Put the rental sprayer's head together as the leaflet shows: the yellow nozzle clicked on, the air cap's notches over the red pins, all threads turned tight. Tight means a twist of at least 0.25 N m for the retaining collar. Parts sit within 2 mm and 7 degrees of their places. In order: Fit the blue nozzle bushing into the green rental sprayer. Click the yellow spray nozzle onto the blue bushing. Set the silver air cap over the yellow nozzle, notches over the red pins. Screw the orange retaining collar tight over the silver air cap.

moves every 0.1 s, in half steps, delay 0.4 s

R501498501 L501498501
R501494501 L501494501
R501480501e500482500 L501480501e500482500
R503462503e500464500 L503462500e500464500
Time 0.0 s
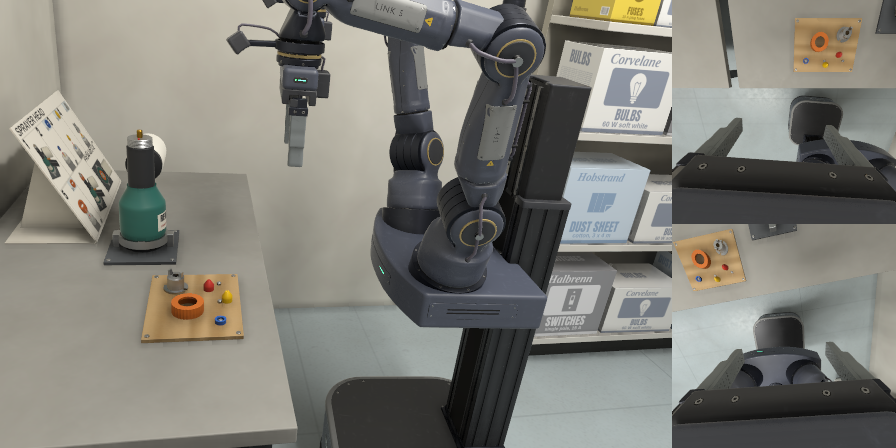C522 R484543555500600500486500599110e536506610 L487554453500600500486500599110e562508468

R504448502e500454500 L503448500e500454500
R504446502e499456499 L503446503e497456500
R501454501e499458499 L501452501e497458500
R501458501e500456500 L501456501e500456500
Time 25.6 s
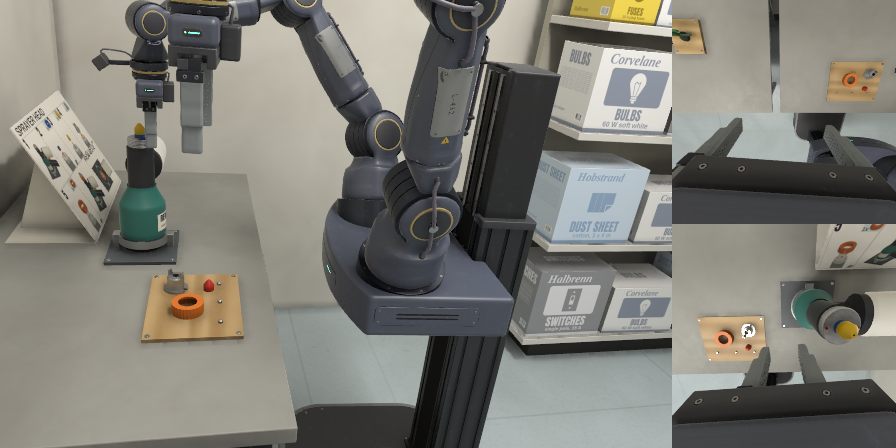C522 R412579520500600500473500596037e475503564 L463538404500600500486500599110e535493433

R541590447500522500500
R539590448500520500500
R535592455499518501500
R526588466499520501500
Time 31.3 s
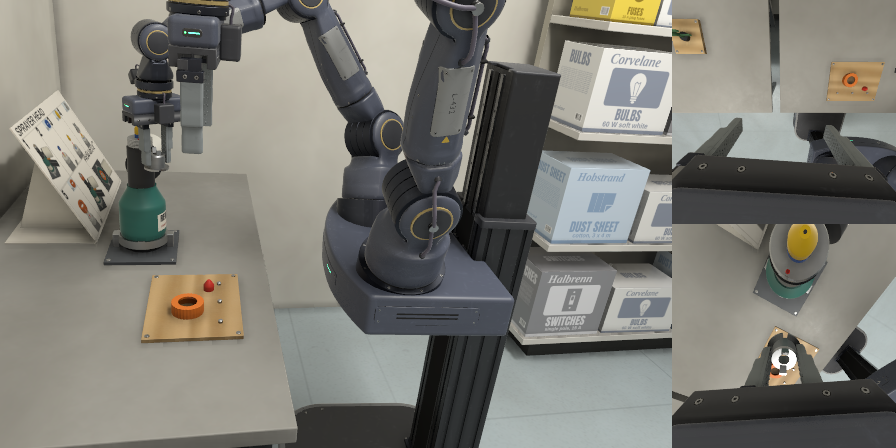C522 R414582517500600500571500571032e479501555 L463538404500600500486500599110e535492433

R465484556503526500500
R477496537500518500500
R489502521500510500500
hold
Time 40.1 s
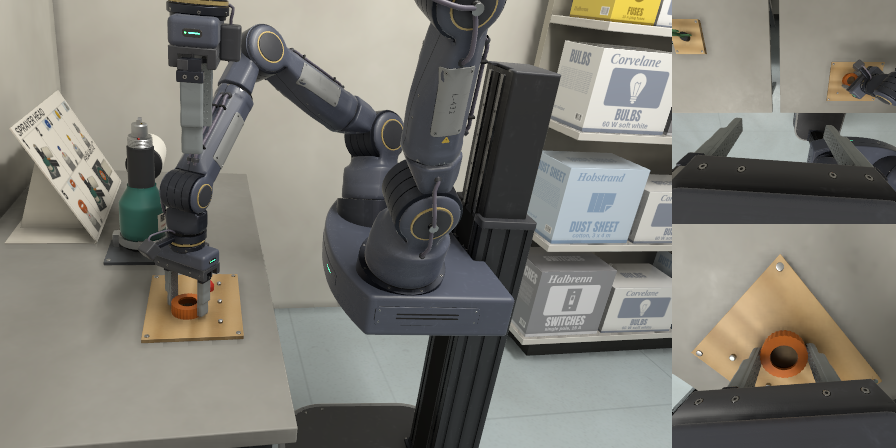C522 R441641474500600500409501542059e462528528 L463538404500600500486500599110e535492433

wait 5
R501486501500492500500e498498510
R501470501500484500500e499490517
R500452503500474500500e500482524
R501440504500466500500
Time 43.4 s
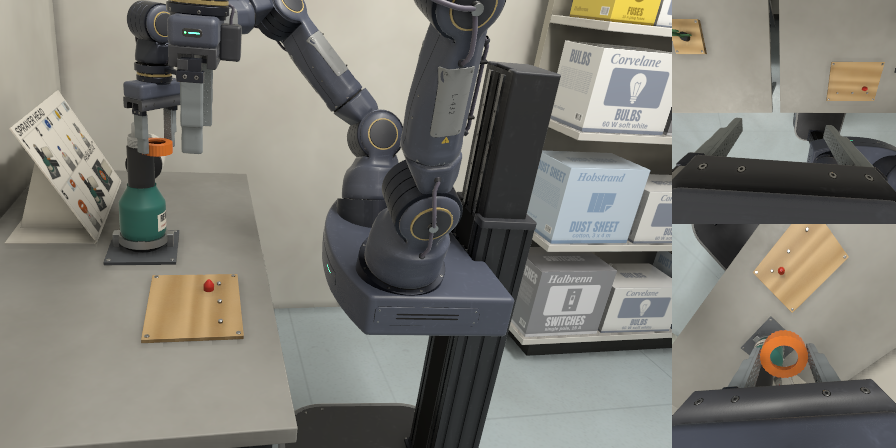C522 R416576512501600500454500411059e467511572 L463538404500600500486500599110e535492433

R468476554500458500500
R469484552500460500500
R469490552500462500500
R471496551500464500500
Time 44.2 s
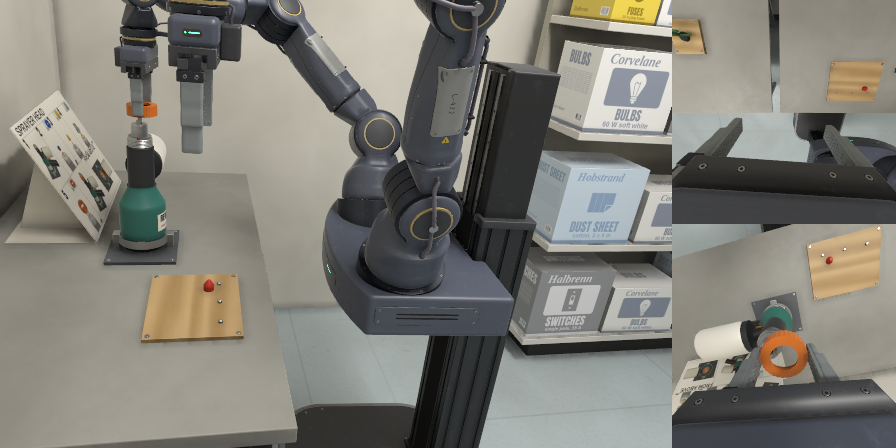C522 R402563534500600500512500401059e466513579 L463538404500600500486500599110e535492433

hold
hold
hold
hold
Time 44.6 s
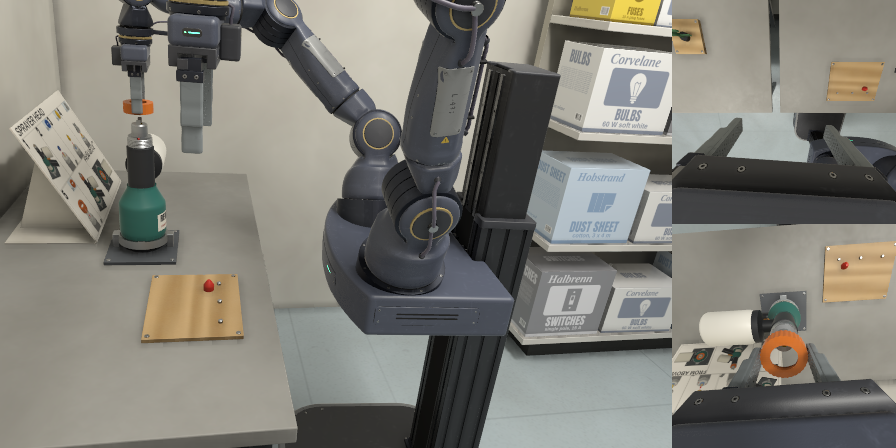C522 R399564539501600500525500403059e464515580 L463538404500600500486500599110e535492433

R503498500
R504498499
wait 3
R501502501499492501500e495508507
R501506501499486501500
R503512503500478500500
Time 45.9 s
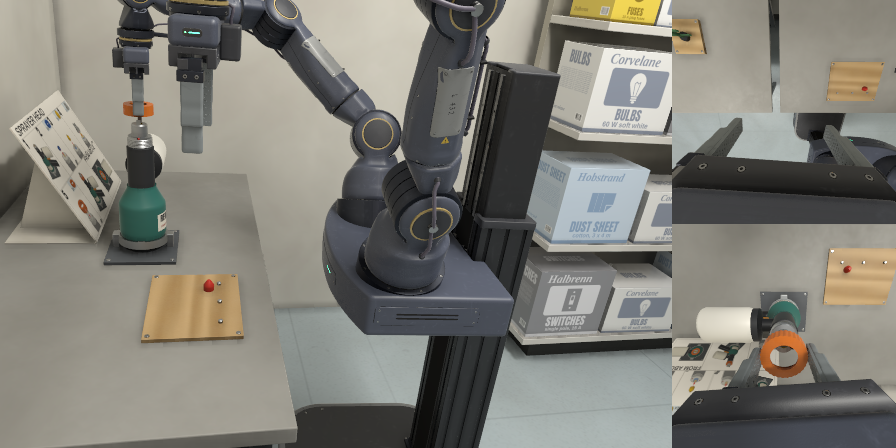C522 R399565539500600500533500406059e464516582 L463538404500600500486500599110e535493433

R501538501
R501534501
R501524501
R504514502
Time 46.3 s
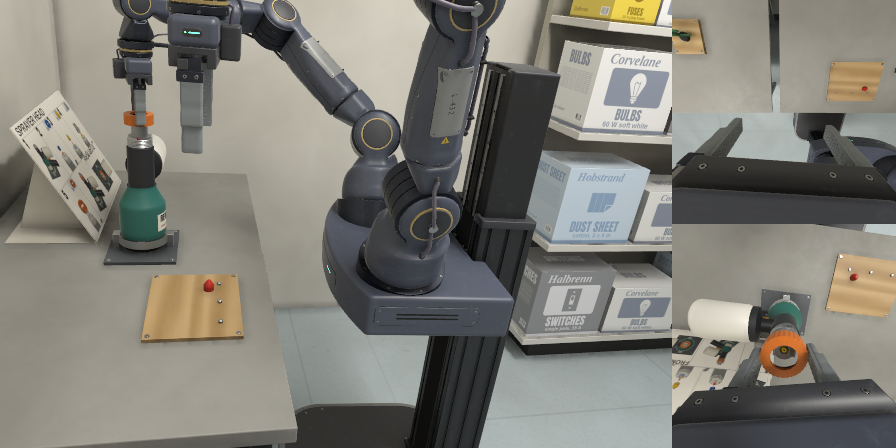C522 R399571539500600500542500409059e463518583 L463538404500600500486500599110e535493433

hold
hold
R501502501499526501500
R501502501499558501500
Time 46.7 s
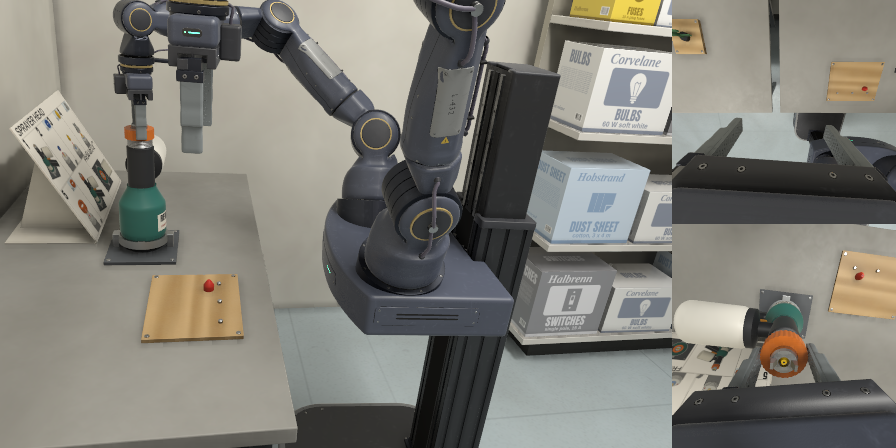C522 R399578539500600500542500409059e463519585 L463538404500600500486500599110e535493433

R501504501500590500500
R501504501500608500500
R501504501500616500500
R501504501500620500500
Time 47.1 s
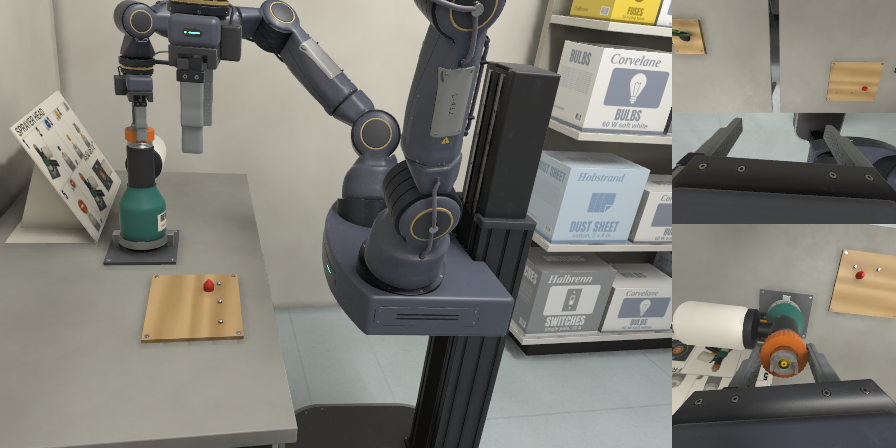C522 R399578539500600500537500407059e463519585 L463538404500600500486500599110e535493433

R501504501500620500500e503490489
R501504501500618500500
R501504501500620500500
R501504501500618500500
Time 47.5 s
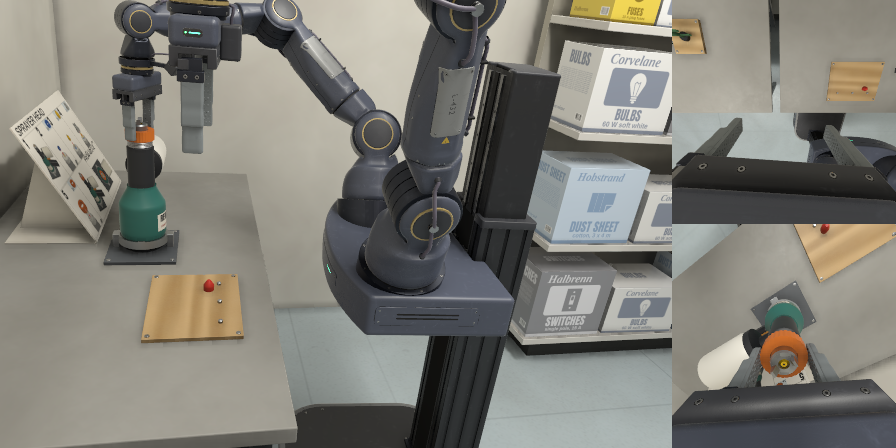C522 R399578539500600500468500405059e464516582 L463538404500600500486500599110e535493433

R501504501500620500500
R501504501500618500500
R501504501500620500500
R501504501500620500500
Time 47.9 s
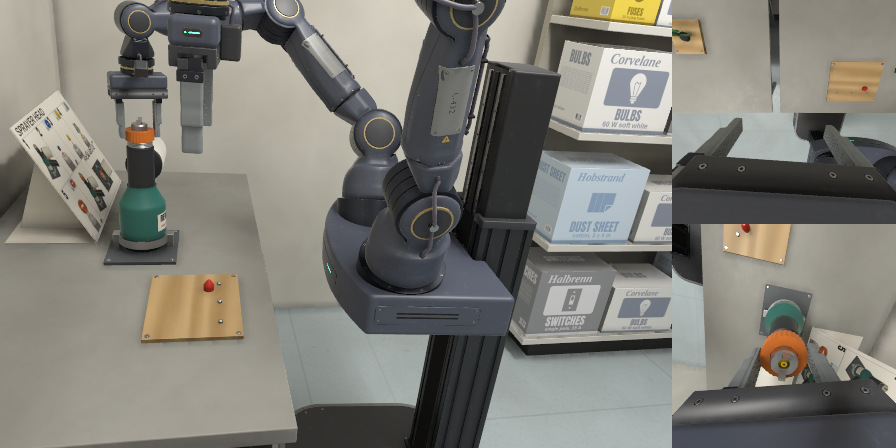C522 R399578539500600500408500460059e466513579 L463538404500600500486500599110e535492433

R501504501500620500500
R501504501500620500500
R501504501500618500500e505496487
R503504503500618500500
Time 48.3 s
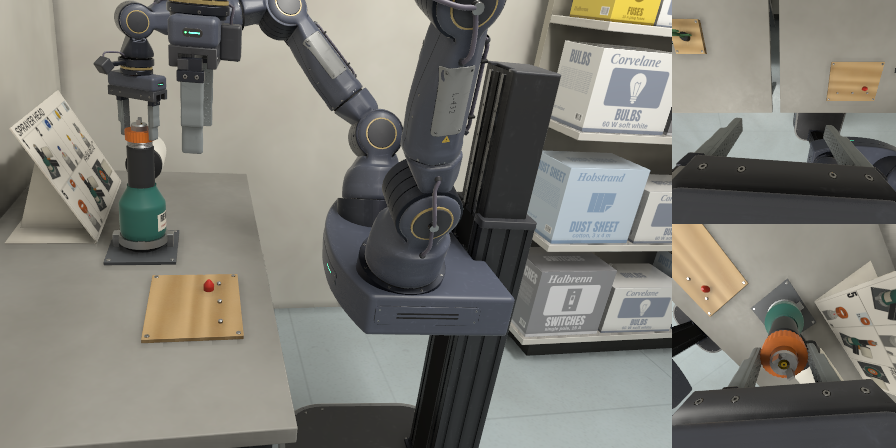C522 R399578539501600500409500542059e467511576 L463538404500600500486500599110e535492433

R503504503500622500500
R503504503500620500500
R503504503500620500500
R503504503500620500500
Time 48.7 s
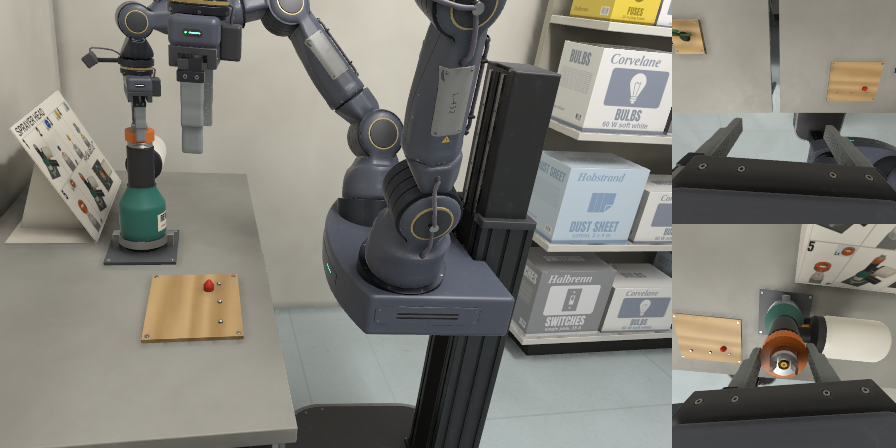C522 R399579539500600500469500595059e469509572 L463538404500600500486500599110e535492433

R503504503500620500500
R503504503500620500500
R503504503500618500500
R503504503500620500500
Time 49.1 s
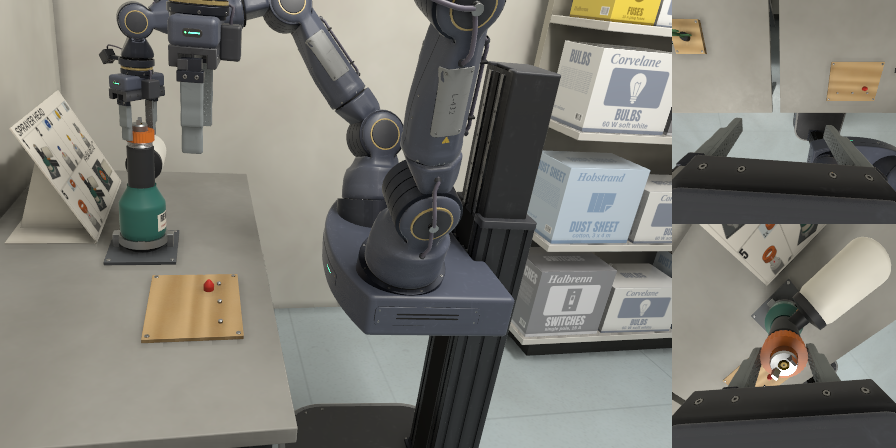C522 R399579539500600500550500587059e471507568 L463538404500600500486500599110e535492433

R503504503500622500500
R503504503500622500500
R501504501500620500500
R501504501500618500500e502500479
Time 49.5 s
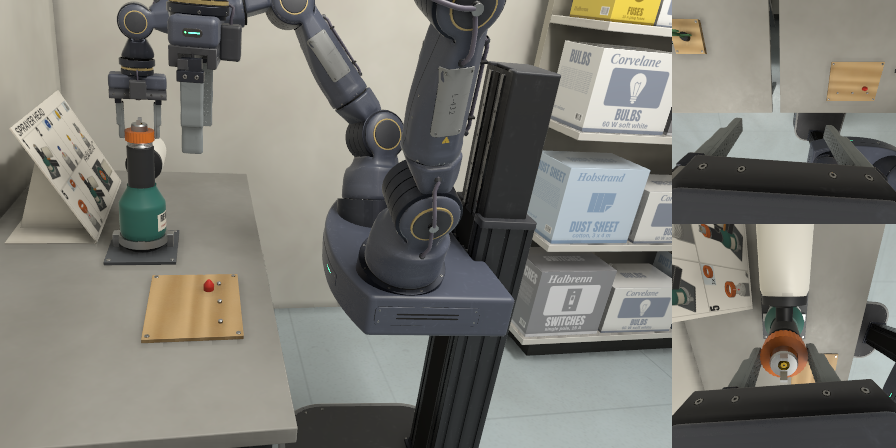C522 R399579539500600500595500531059e472505564 L463538404500600500486500599110e535492433

R501504501500600500500
R501504501500580500500
R503504503500546500500
hold
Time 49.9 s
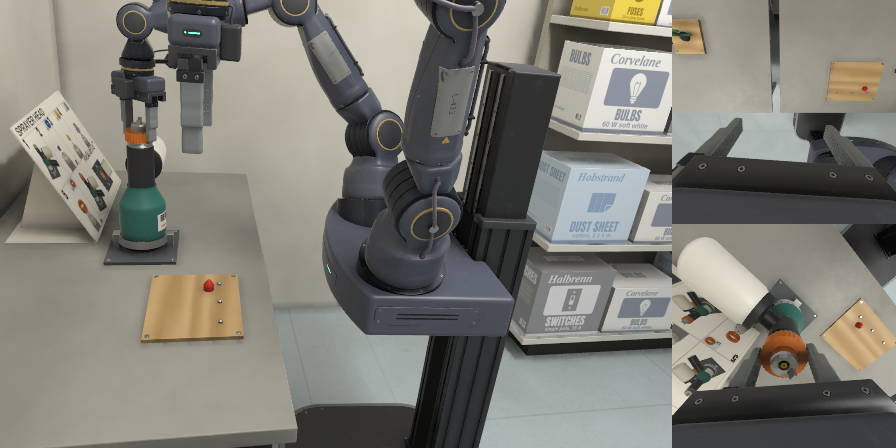C522 R399579539500600500581500441059e474504559 L463538404500600500486500599110e535492433

hold
hold
R501504501500500500510
R501504501500500500509
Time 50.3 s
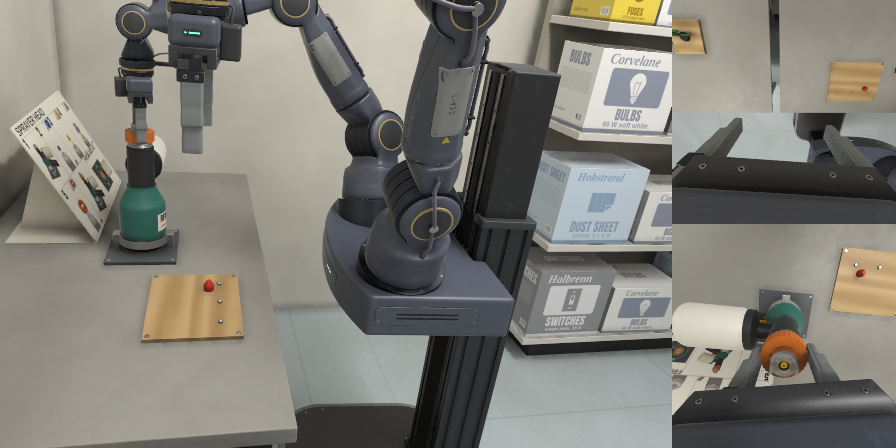C522 R399579539499600500538500407059e474504556 L463538404500600500486500599110e535492433

hold
hold
hold
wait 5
R504498502500486500500
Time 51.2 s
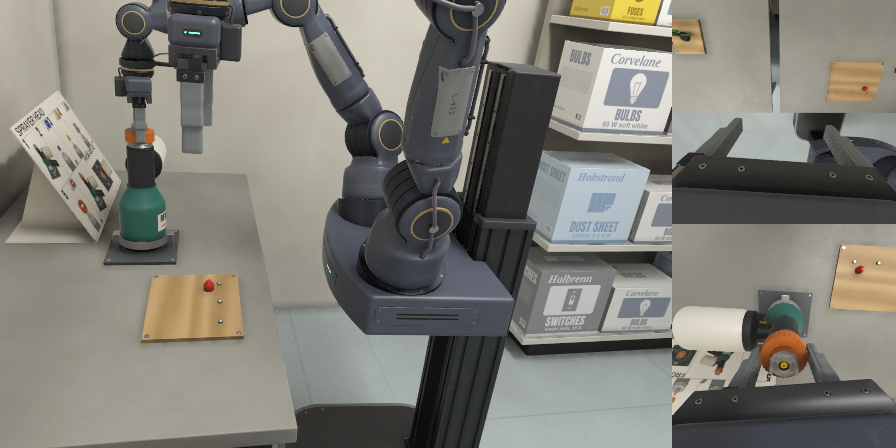C522 R399579539499600500536500407061e474504555 L463538404500600500486500599110e535492433

R503498500500458500500
R501498501500428500500
R501498501500402500500
R503498503500388500500
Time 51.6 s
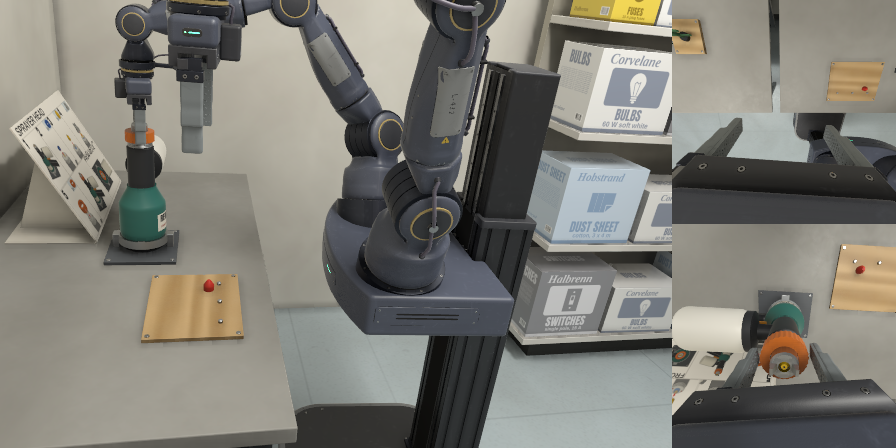C522 R399580539500600500537500407068e474504555 L463538404500600500486500599110e535492433

R503498503500382500500
R501498501500384500500
R501500501500384500500
R501500501499382499500
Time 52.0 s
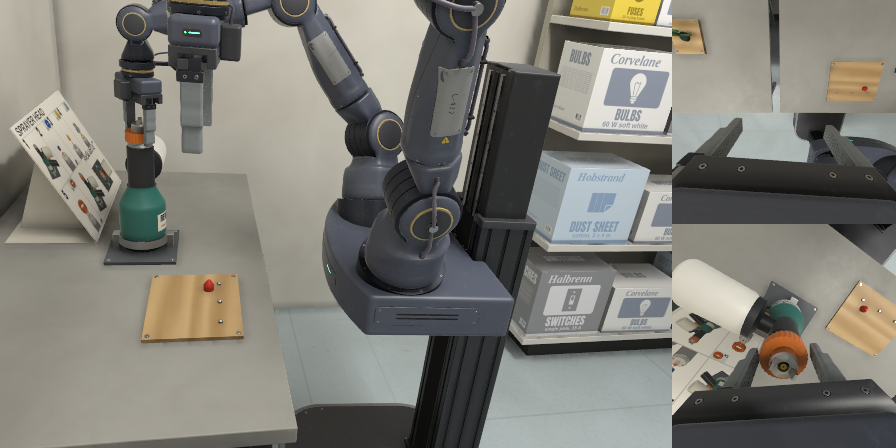C522 R399579539500600500580501441068e474505558 L463538404500600500486500599110e535492433

R503498500499382499500
R503498500500382500500
R503498500500382500500
R501500501500384500500
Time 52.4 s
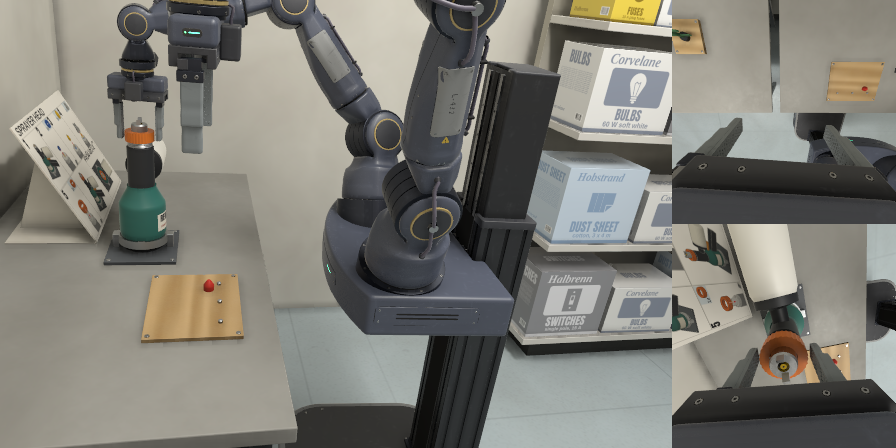C522 R399579539500600500598500519068e473505563 L463538404500600500486500599110e535492433

R501500501500380500500
R501500501500380500500e489512526
R503498503500382500500
R501498501500380500500
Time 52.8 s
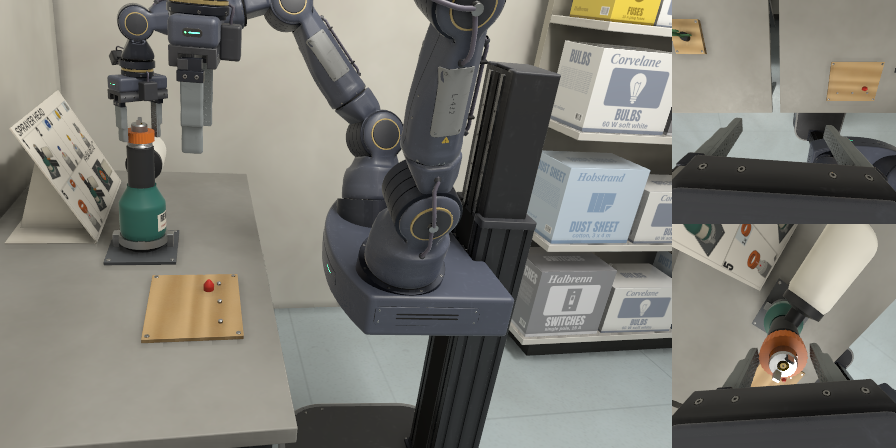C522 R399579539500600500552500585068e471507567 L463538404500600500486500599110e535492433

R503500500500380500500
R503500500500380500500
R503498503500382500500
R501498501500382500500
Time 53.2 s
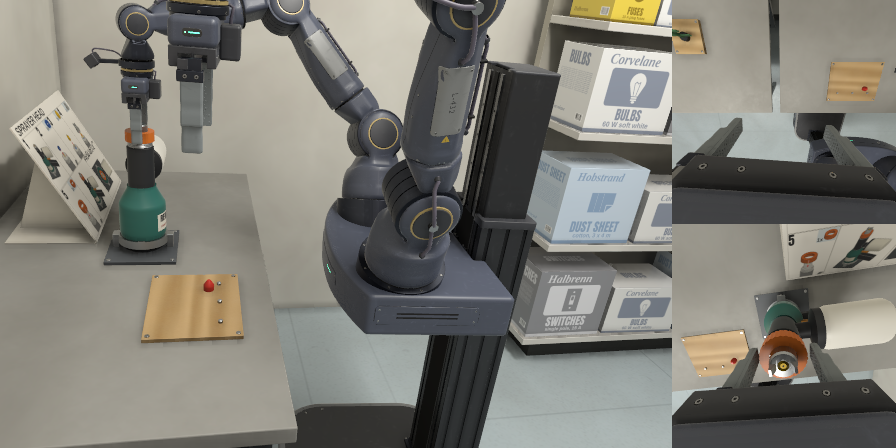C522 R399579539500600500472500596068e469509572 L463538404500600500486500599110e535492433

R501498501500382500500
R501500501500384500500
R503498500500382500500
R503498500500382500500
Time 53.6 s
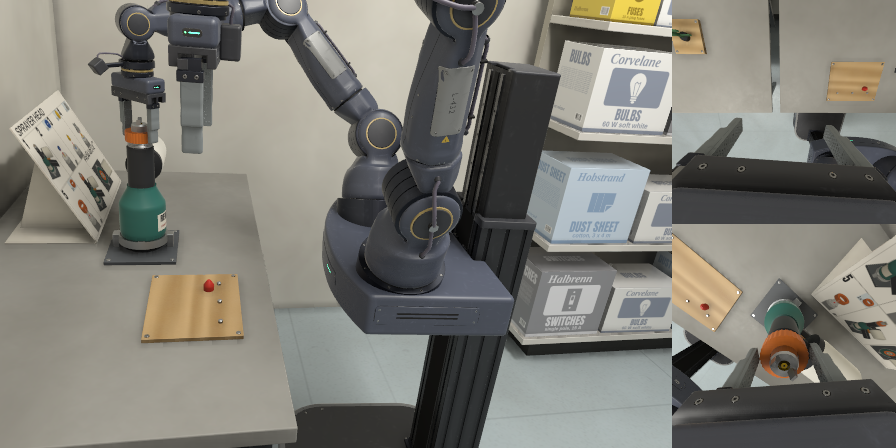C522 R399579539500600500409500542068e468511576 L463538404500600500486500599110e535492433

R503498500500382500500e489518518
R501500501500382500500
R501500501500382500500
R501498501499382501500
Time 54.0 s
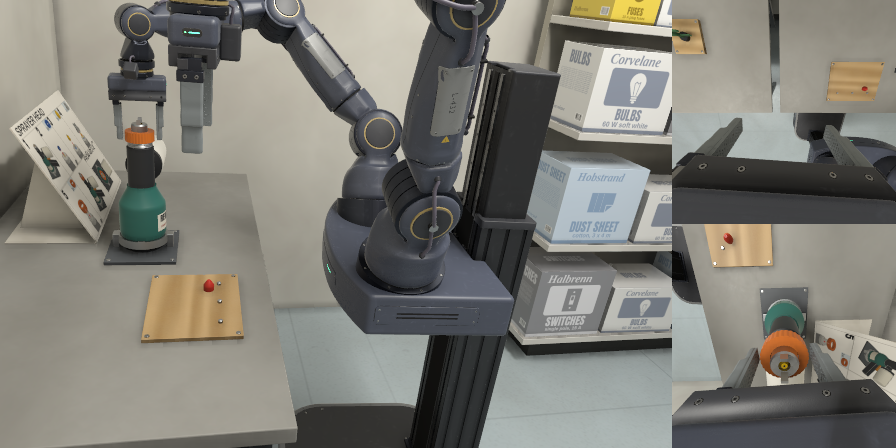C522 R399579539500600500404501471068e466513579 L463538404500600500486500599110e535492433

R503498500500384500500
R503498500500390500500
R501500501500408500500
R501500501500438500500
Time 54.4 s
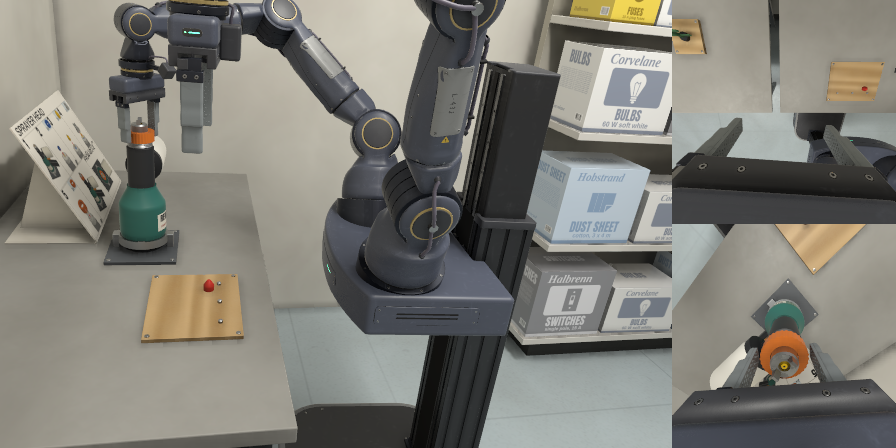C522 R399579539500600501458501409068e464516582 L463538404500600500486500599110e535492433

R501498501500472500500
hold
hold
R503500500500500500485
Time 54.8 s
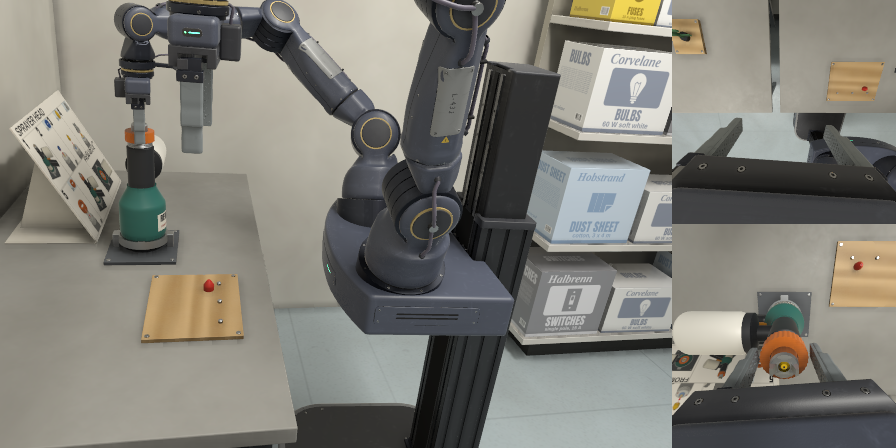C522 R399580539500600500536500407068e463519585 L463538404500600500486500599110e535492433

hold
hold
hold
hold
hold
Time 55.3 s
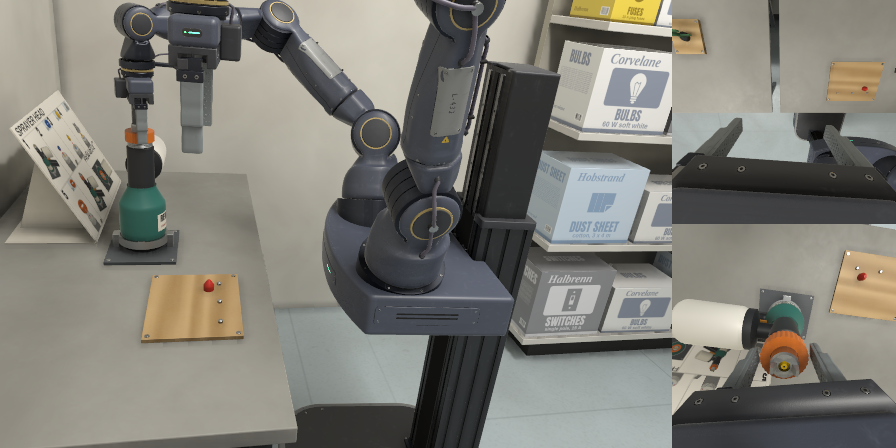C522 R399579539500600500543500410068e463519585 L463538404500600500486500599110e535492433

R501498501500500500493
R501498501500500500504
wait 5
R501498501499528501500
R501498501499558501500
R501498501500588500500e503494492
R501500501500608500500
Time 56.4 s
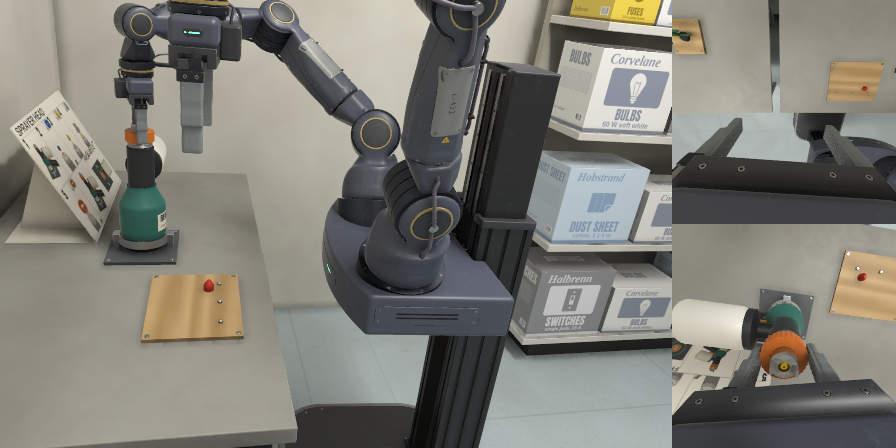C522 R399580539500600500543500410059e463519585 L463538404500600500486500599110e535492433

R501500501499618501500
R501500501499618501500
R501500501500616500500
R501500501500616500500
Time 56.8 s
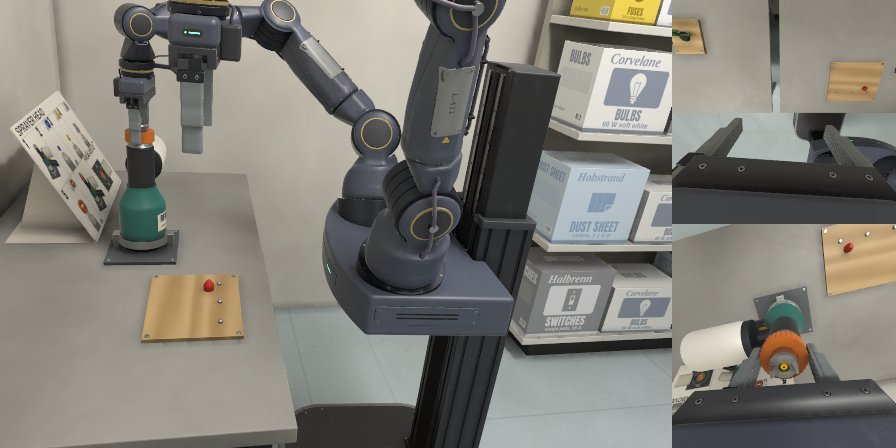C522 R399580539500600501499501400059e463518584 L463538404500600500486500599110e535492433

R503500503499618501500
R503500503499620501500
R503500503500618500500e506492489
R503500503501618501500
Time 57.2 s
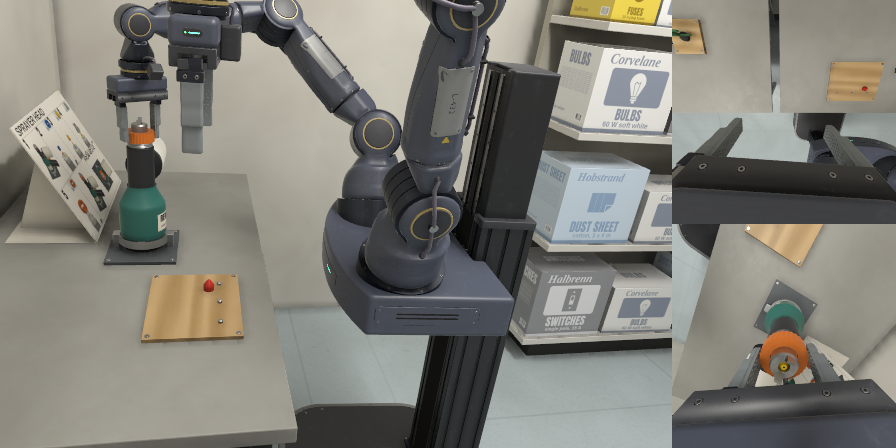C522 R399580539500600500426501433059e465515581 L463538404500600500486500599110e535492433

R503500503501616501500
R503500503500618500500
R503500503500618500500
R503500503501618501500
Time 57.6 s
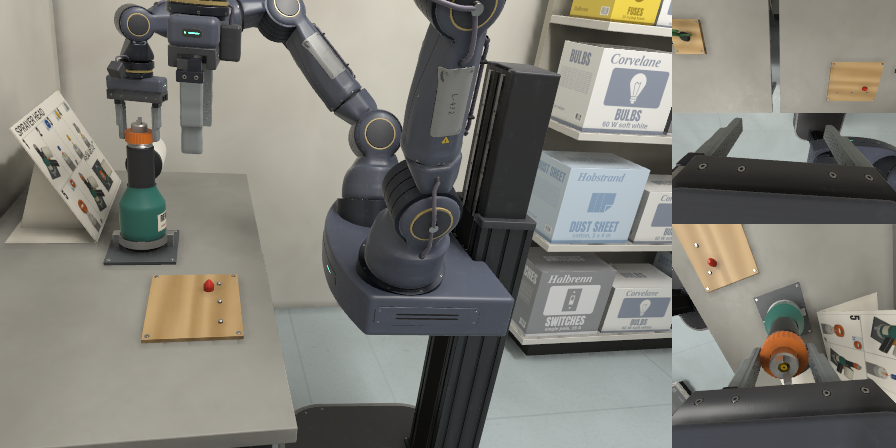C522 R399580539501600500400501501059e467512578 L463538404500600500486500599110e535492433

R504500502500616500500
R504500502500618500500
R504500502501620499500
R504500502501620499500
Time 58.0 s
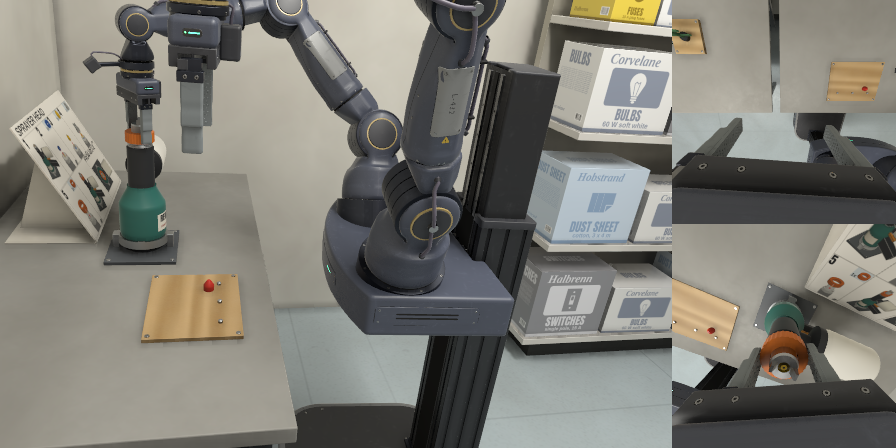C522 R399580539500600499441501581059e468510574 L463538404500600500486500599110e535492433

R504500502500620500500e504494483
R504500502500618500500
R504500502501616499500
R504500502500616500500
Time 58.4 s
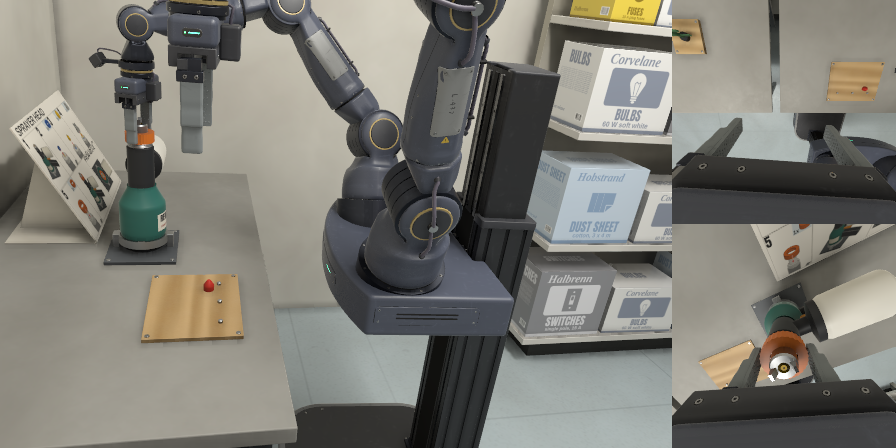C522 R399580539500600499521500598059e470508570 L463538404500600500486500599110e535492433

R504500502500618500500
R504500502500620500500
R504500502500618500500
R503500500499620499500
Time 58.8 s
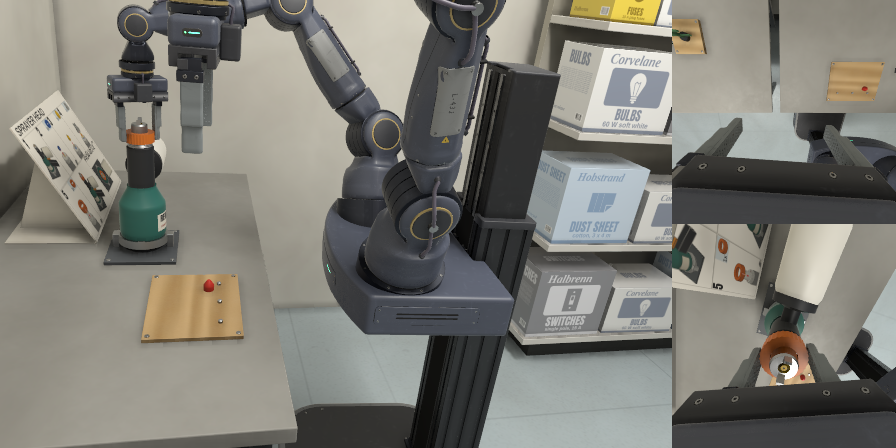C522 R399580539500600500586501551059e471506566 L463538404500600500486500599110e535492433

R503500500500618500500
R503500500500614500500
R501500501499598499500
R501500501500576500500
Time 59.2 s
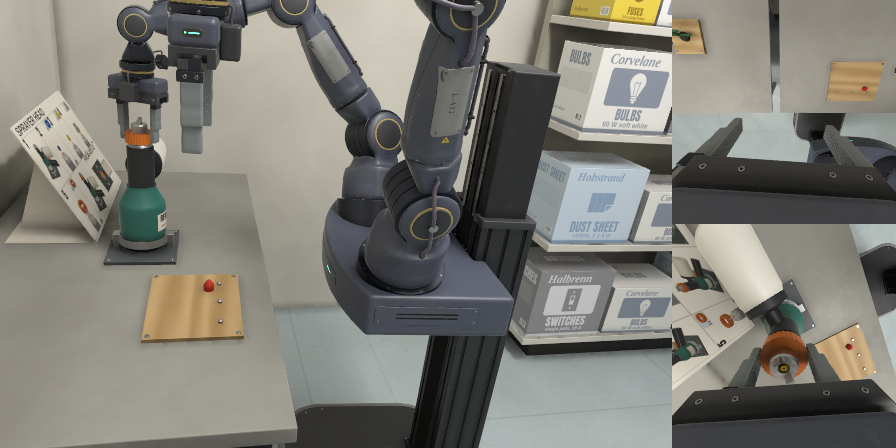C522 R399580539499600500595501469059e473505561 L463538404500600500486500599110e535492433

R501500501500546500500
hold
hold
hold
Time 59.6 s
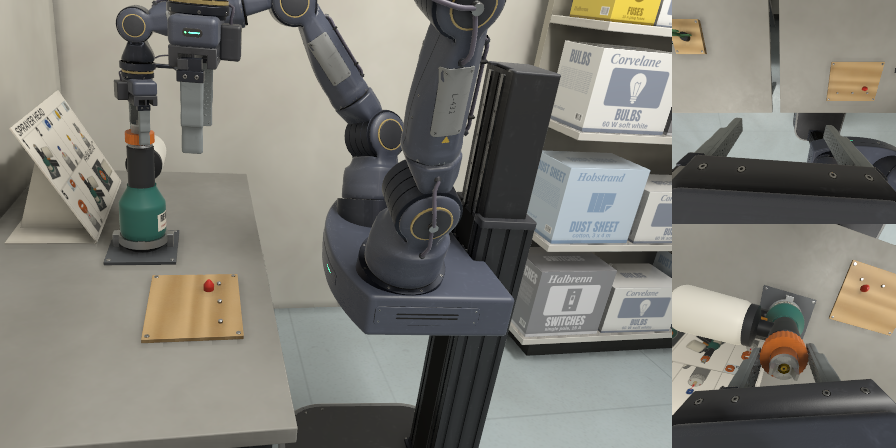C522 R399580539500600500549500413059e474504556 L463538404500600500486500599110e535492433

R501500501500500500510
R501500501500500500509
hold
hold
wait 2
